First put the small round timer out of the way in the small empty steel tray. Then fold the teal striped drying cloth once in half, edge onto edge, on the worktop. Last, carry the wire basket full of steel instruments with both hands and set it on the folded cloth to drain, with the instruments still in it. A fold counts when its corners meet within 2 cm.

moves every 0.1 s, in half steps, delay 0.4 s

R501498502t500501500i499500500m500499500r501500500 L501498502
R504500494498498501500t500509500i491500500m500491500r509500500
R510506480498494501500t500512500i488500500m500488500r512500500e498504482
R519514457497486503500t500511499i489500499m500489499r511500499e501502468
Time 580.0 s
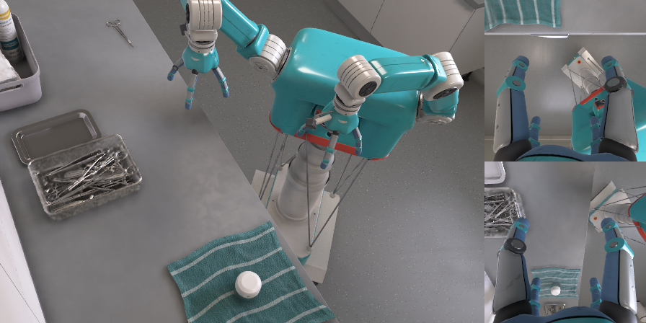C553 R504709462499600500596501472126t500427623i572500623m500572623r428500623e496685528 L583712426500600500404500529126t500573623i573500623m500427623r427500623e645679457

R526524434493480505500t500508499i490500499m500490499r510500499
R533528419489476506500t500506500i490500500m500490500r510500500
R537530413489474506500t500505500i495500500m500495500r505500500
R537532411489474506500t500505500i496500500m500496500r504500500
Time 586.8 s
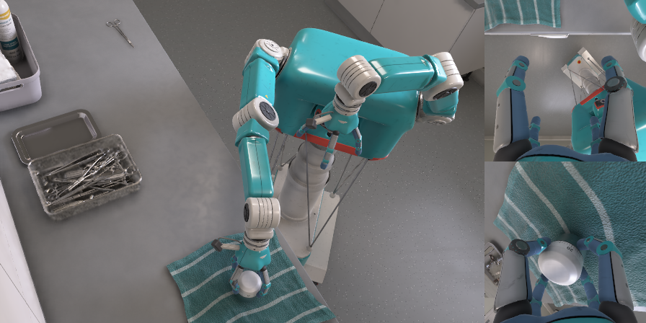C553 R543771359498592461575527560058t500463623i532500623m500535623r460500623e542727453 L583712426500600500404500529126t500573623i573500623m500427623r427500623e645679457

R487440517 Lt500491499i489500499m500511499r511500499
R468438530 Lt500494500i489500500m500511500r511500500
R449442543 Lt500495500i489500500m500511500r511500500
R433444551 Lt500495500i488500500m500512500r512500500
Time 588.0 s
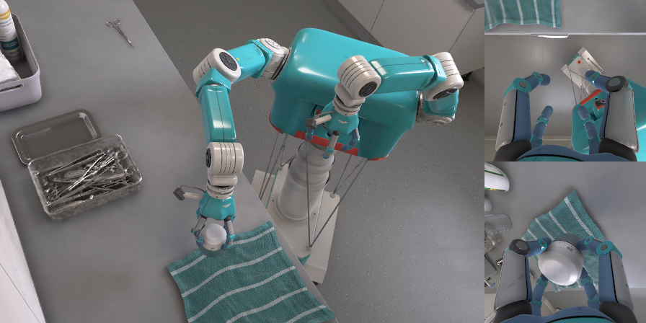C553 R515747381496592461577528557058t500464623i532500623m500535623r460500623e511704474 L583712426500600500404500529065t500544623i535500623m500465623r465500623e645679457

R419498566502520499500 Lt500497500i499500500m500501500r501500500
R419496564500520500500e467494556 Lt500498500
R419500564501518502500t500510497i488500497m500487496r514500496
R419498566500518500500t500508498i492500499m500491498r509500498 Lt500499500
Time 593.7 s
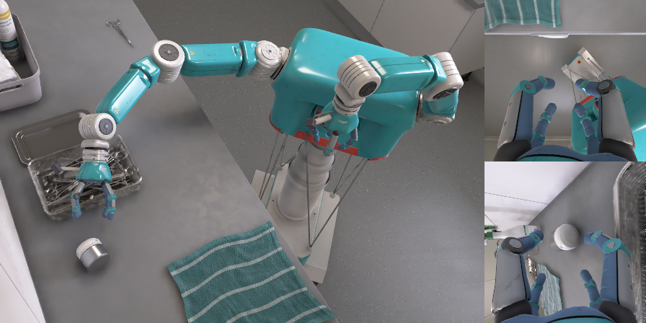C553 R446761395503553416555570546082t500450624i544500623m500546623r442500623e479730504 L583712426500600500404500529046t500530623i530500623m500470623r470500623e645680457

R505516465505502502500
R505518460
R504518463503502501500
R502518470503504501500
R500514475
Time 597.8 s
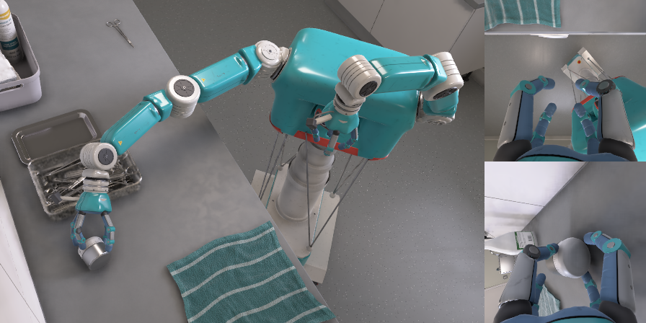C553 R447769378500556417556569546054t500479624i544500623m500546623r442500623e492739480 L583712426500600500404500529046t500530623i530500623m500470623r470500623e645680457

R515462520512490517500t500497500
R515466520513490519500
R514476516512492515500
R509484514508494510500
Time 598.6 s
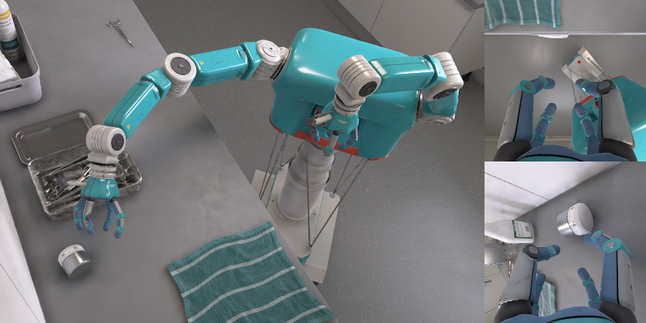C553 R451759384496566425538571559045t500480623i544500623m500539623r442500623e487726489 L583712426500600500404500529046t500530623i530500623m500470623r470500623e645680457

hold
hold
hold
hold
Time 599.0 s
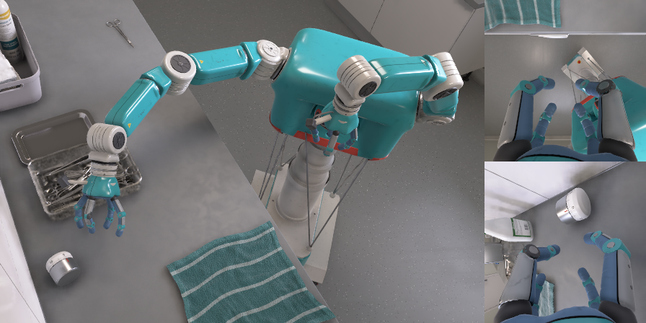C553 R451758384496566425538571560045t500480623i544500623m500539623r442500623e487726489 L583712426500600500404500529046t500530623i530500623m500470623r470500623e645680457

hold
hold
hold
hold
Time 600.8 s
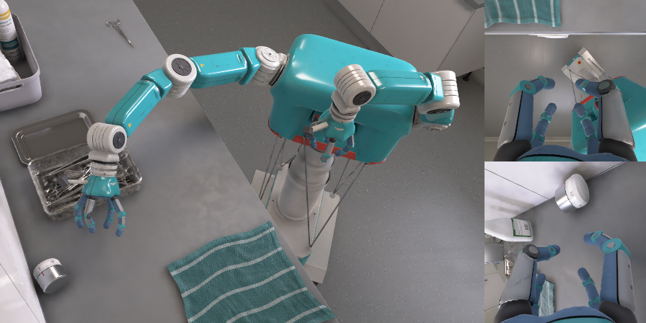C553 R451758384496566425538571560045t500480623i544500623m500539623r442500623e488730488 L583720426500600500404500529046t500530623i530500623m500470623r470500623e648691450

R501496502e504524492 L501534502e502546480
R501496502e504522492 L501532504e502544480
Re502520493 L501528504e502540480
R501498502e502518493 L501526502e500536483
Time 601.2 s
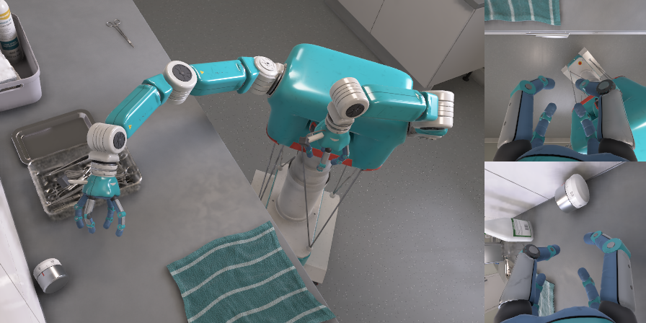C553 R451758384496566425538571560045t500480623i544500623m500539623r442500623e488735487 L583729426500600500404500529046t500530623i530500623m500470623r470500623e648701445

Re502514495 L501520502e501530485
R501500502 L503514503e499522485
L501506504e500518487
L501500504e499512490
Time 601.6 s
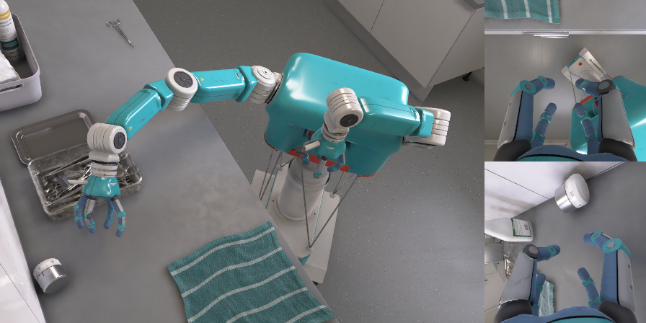C553 R451758384496566425538571560045t500480623i544500623m500539623r442500623e489740485 L583737426500600500404500529046t500530623i530500623m500470623r470500623e649710441

hold
hold
Rt500498500i496500500m500496500r505500500
R499498498499500504500t500476500i499500500m500504500r514500500
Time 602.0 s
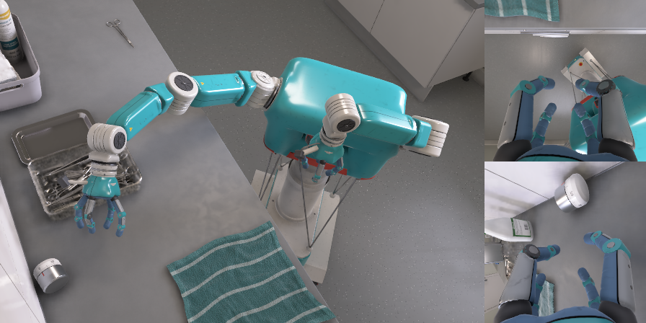C553 R451758384496566425538571560045t500480623i544500623m500539623r442500623e489741485 L583740426500600500404500529046t500530623i530500623m500470623r470500623e649714439

R499498496500502511500t500469500i508500500m500513500r505500500
R497498492501504521500t500466500i517500500m500522500r493500500
R492498490500504530500t500473500i521500500m500524500r483500500
R491498486499506534500
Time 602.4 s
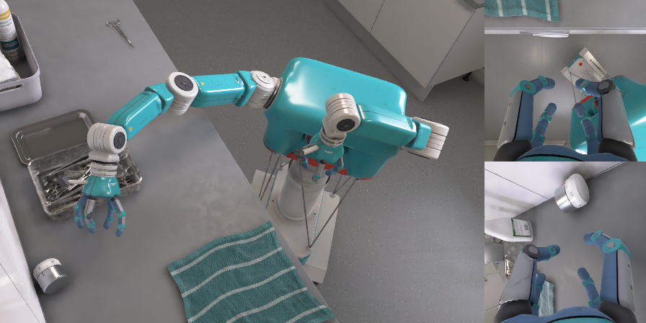C553 R451758384495566425537571560046t500478623i543500623m500538623r445500623e489741485 L583740426500600500404500529046t500530623i530500623m500470623r470500623e649714438

R491500486499506534500
R491498486499506534500
R492498488500506536500m500501500
R493498486500506536500
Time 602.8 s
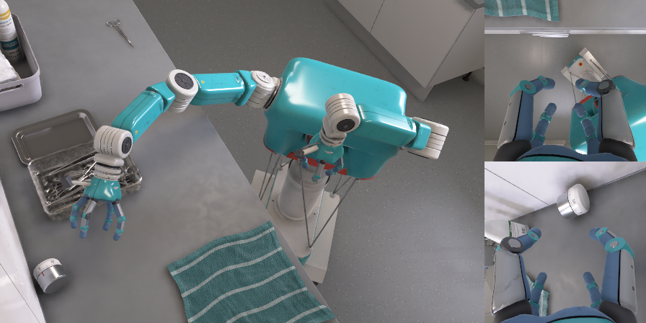C553 R449759382482564425526577559109t500438624i561500624m500561624r439500624e489739487 L583740426500600500404500529046t500530623i530500623m500470623r470500623e649714438

R491498486499506534500
R491498486499506534500
R490498489500506536500t500501500
R491498486500506536500
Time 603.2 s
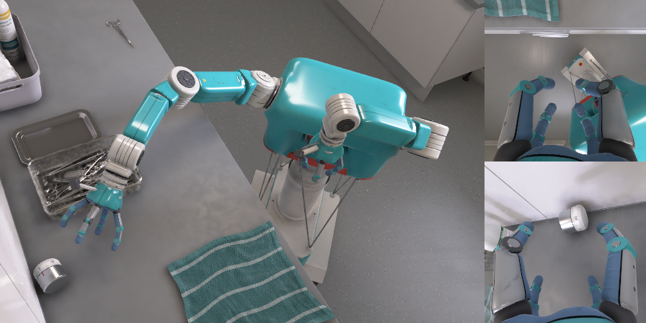C553 R447759379462555426507582558119t500434624i565500624m500566623r434500623e490737487 L583740426500600500404500529046t500530623i530500623m500470623r470500623e649714438

R491500486500506536500
R491500486499506534500
R490498489499508534500e505518479
R490498489499506534500e505520477
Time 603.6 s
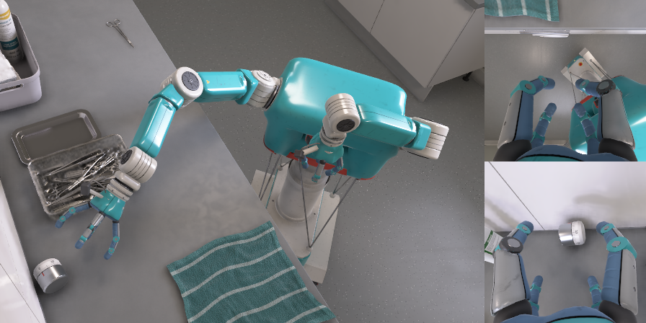C553 R444759375446542428487581557118t500434624i565500624m500566623r434500623e493735484 L583740426500600500404500529046t500530623i530500623m500470623r470500623e649714438

R492498488499506532500e507520478
R495496491498504526500e506516481
R496496495500502517500
hold
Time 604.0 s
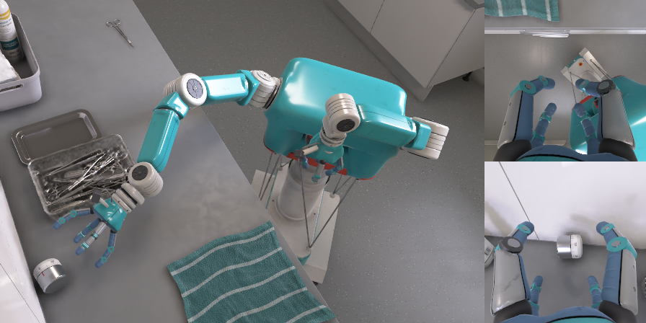C553 R442759372433526430469576558118t500435624i565500624m500566623r434500623e495738479 L583740426500600500404500529046t500530623i530500623m500470623r470500623e649714438

hold
hold
R497500499
R492502494
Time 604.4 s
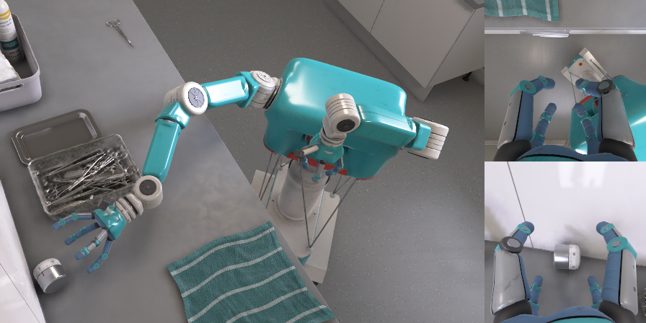C553 R441759370428514432459570558118t500435624i565500624m500566623r434500623e496741476 L583740426500600500404500529046t500530623i530500623m500470623r470500623e649714438

R483508489
R478512486
R478514484
R478512484
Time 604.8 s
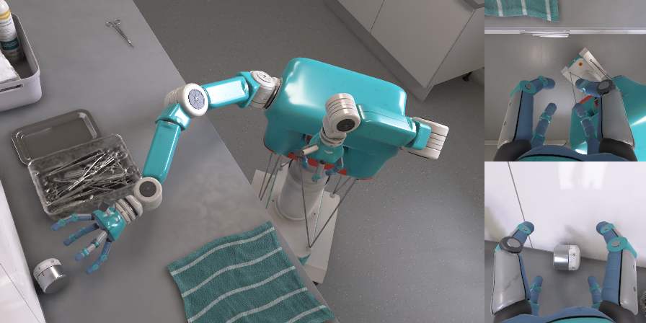C553 R440760369428514432459570558118t500435624i565500624m500566623r434500623e496742475 L583740426500600500404500529046t500530623i530500623m500470623r470500623e649714438

R478508486
R481504488
R485500488
R489500491
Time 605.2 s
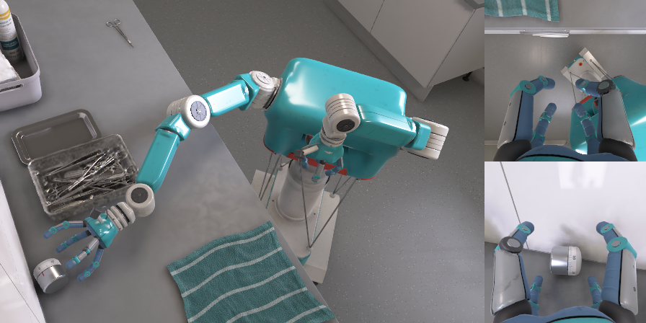C553 R435763365428514432459570558118t500435624i565500624m500566623r434500623e499749469 L583740426500600500404500529046t500530623i530500623m500470623r470500623e649714438

R492498494
R494498500e525542474
hold
hold
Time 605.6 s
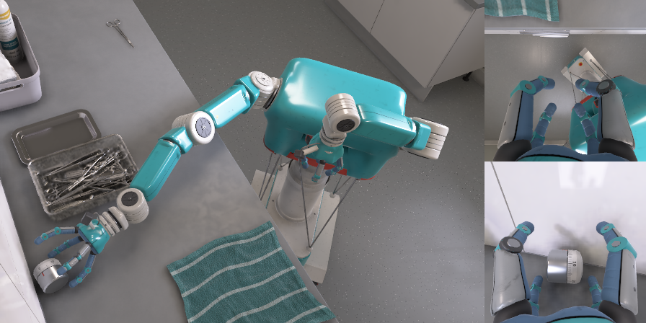C553 R431765362428514432459570558118t500435624i565500624m500566623r434500623e503757463 L583740426500600500404500529046t500530623i530500623m500470623r470500623e649714438

hold
hold
Rm500498500r502500500
Rm500494502r506500502
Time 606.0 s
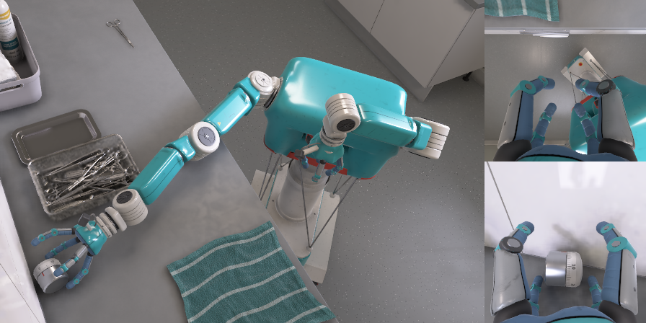C553 R430765362428514432459570558118t500435624i565500624m500566623r434500623e507762460 L583740426500600500404500529046t500530623i530500623m500470623r470500623e649714438

hold
Rm500494501r506500501
Rm500494501r505500501
Rr504500501
Rm500496501r504500501
Rm500497500r503500500
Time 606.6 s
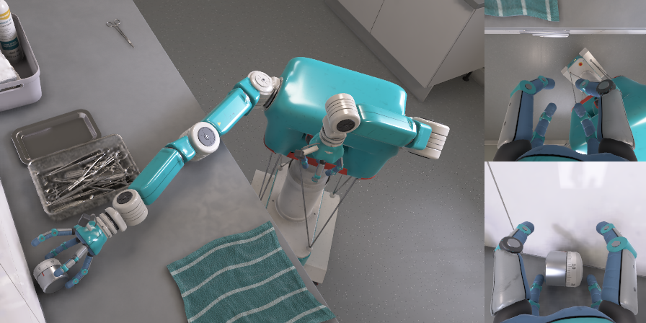C553 R430765362428514432459570558113t500435624i565500624m500561625r439500625e507762460 L583740426500600500404500529046t500530623i530500623m500470623r470500623e649714438

hold
Rm500498500
Rm500498500r502500500
hold
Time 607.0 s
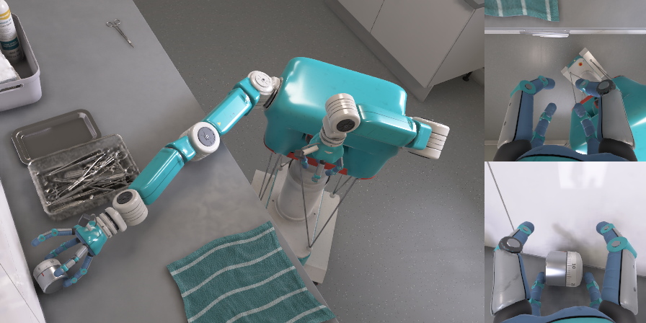C553 R430764362428514432459570558107t500435624i565500624m500556626r444500626e507762460 L583740426500600500404500529046t500530623i530500623m500470623r470500623e649714438

hold
Rm500498500r502500500
R503494501e498496505
R507494502e479480518
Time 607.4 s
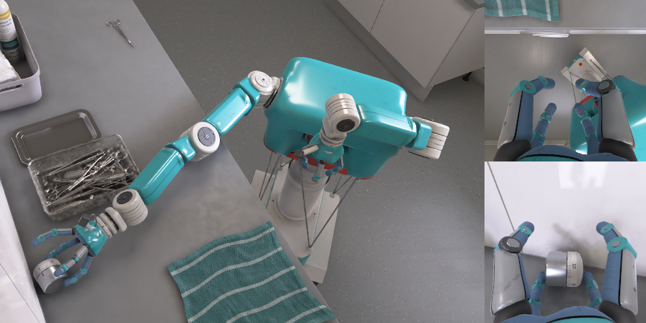C553 R430764362428514432459570558105t500435624i565500624m500553625r446500626e507762460 L583740426500600500404500529046t500530623i530500623m500470623r470500623e649714438

R511494509r502500500
R519494517
R522496522m500500499
R524496521m500499500
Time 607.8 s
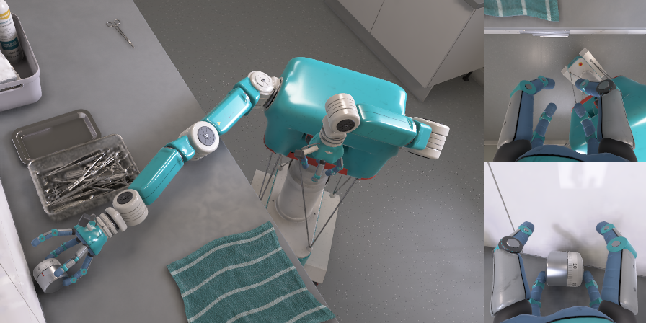C553 R431764362428514432459570558104t500435624i565500624m500552625r447500625e505760461 L583740426500600500404500529046t500530623i530500623m500470623r470500623e649714438

R526496521500500500500m500499500
R526494521m500498500
R521494518r501500500
R515496512
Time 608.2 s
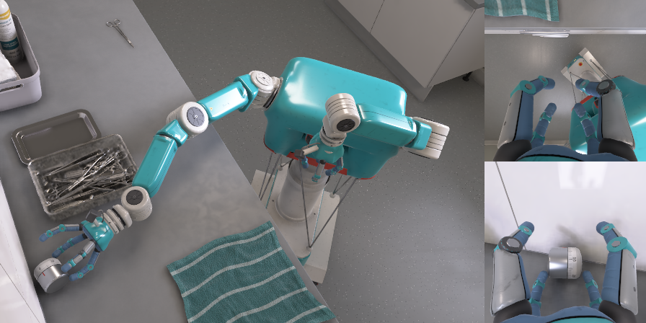C553 R435764366428514432459570558103t500435624i565500624m500552625r448500625e496751471 L583740426500600500404500529046t500530623i530500623m500470623r470500623e649714438

R508498506
Rm500499499r501500499
hold
R501496502m500499500r501500500
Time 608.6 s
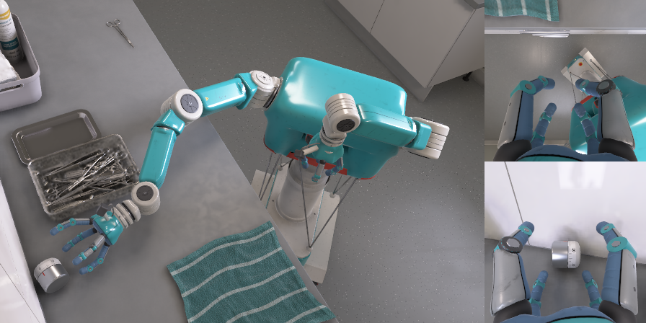C553 R440764369428514432458570558102t500435624i565500624m500550625r449500625e493747477 L583740426500600500404500529046t500530623i530500623m500470623r470500623e649714438

Rm500498500r502500500
Rt500504500i496500500m500513499r489500499
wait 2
Rr495500499
Rr498500499
Re495510504
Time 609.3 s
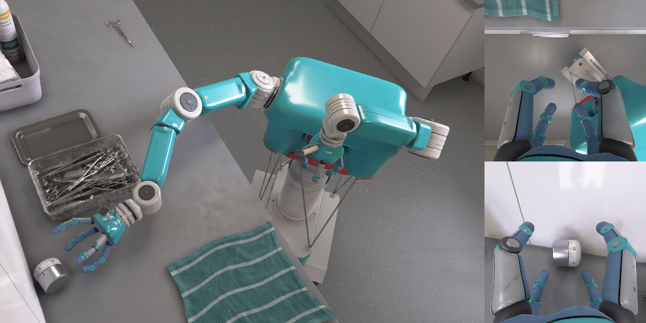C553 R440764369428514432459570558104t500437624i563500624m500554624r446500625e492747477 L583740426500600500404500529046t500530623i530500623m500470623r470500623e649714438

R501498502e488524502
Re487528506
R499498503e488528502
Re490526501
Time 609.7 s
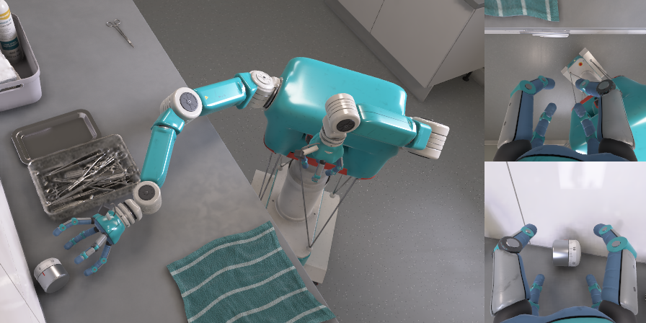C553 R440764369428514432458570558109t500439624i561500624m500561623r439500623e492748477 L583740426500600500404500529046t500530623i530500623m500470623r470500623e649714438

Re490526501
Re492530501 Le497506499
Re494530500
R501496502500500500500e496528501
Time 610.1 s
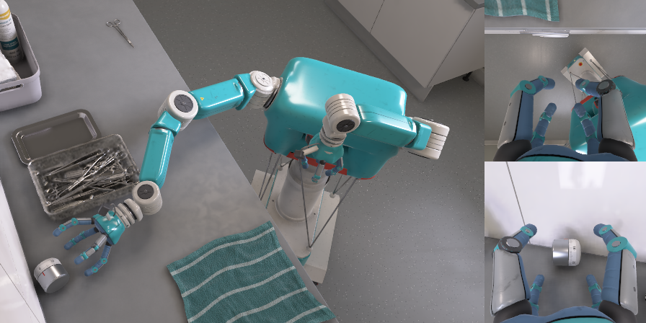C553 R440764369428514432458570558109t500439624i561500624m500561623r439500623e490754478 L583740426500600500404500529046t500530623i530500623m500470623r470500623e649714438

Re498522494
R495500498
R490498491
R481498483
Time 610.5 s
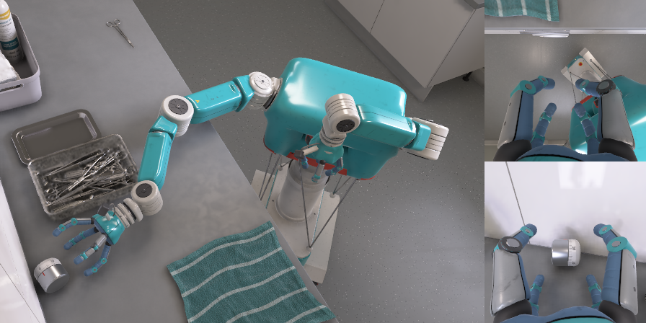C553 R440764369428514432458570558109t500439624i561500624m500561623r439500623e488760478 L583740426500600500404500529046t500530623i530500623m500470623r470500623e649714438

R478498478
R477498476
R478498480
R480498486
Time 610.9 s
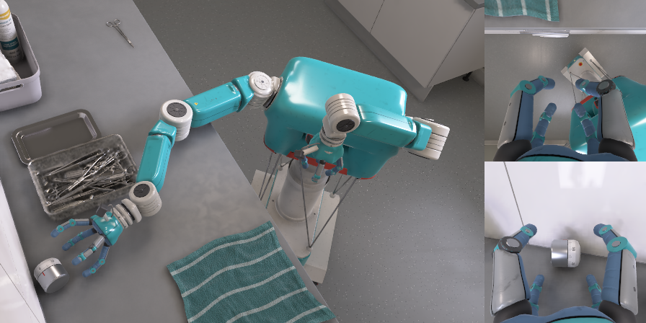C553 R438764368428514432459570558109t500439624i561500624m500561623r439500623e490762475 L583740426500600500404500529046t500530623i530500623m500470623r470500623e649714438

R486498490
R492498496
R496496501
hold
